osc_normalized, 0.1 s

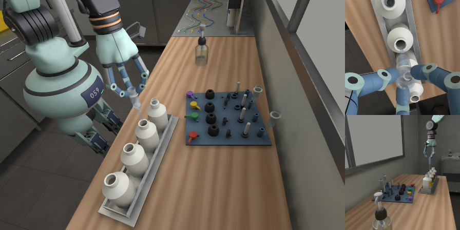R 423 -190 285, 4 -5 -100, 65 -76 7, 19, tips 0 -14 145, 17 10 146, -16 9 146. Base. Camera 642 -504 556, -23 64 -73, 97 23 -10

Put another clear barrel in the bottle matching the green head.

[0.000, -0.002, -0.029, 0.006, 0.004, 0.001, 0.95, 0.000, 0.000, 0.000, 0.000, 0.000, 0.000, 0.000, 0.000, 0.000, 0.000, 0.000, 0.000]
